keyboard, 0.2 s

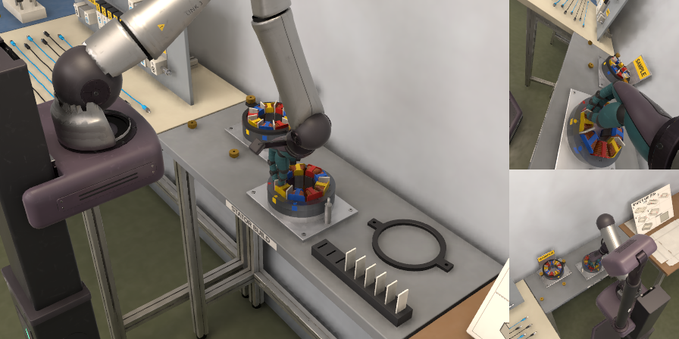R 37 867 1171, -3 100 5, -31 -6 95, 0, tips 15 39 125, 24 54 125, 6 54 125, -10 43 56, -22 42 51. Base. Camera 1806, -1 58 81, 100 2 0

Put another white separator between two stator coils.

> z9 thumb 0 -6 0 index 0 6 0 middle 0 5 0
